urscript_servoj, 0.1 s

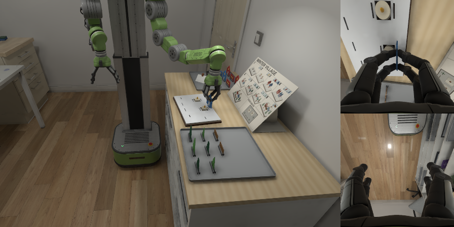R joints -14 -51 93 76 106 163 30, 368 -125 1006, 0 0 -100, 0 100 0, 126, tips 18 -74 147, 18 74 147, -18 74 147, -18 -74 147. L joints 33 22 35 52 127 139 9, 525 483 951, 1 -1 -100, -10 100 -1, 0, tips 19 5 146, 18 -7 146, -18 -6 146, -18 6 146. Torso joints 767. Base. Camera 1489 129 1524, -82 10 -57, 11 99 3
servoj([-0.2465, -0.8933, 1.6241, 1.3275, 1.8543, 2.8520, 0.5301]) # right
rq_move(0) # right
set_thumb([0.018, -0.074, 0.147]) # right
set_index([0.018, 0.074, 0.147]) # right
set_middle([-0.018, 0.074, 0.147]) # right
set_ring([-0.018, -0.074, 0.147]) # right
servoj([0.5785, 0.3885, 0.6143, 0.9010, 2.2252, 2.4321, 0.1631]) # left
rq_move(255) # left
set_thumb([0.019, 0.005, 0.146]) # left
set_index([0.018, -0.007, 0.146]) # left
set_middle([-0.018, -0.006, 0.146]) # left
set_ring([-0.018, 0.006, 0.146]) # left
set_torso([0.767])
set_base([0.000, 0.000, 0.0000])

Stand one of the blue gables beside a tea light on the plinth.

servoj([0.5788, 0.3876, 0.6158, 0.9010, 2.2237, 2.4336, 0.1616]) # left
set_thumb([0.019, -0.018, 0.132]) # left
set_index([0.018, 0.027, 0.122]) # left
set_middle([-0.018, 0.028, 0.123]) # left
set_ring([-0.018, -0.026, 0.123]) # left
set_base([0.000, 0.000, 0.0001])
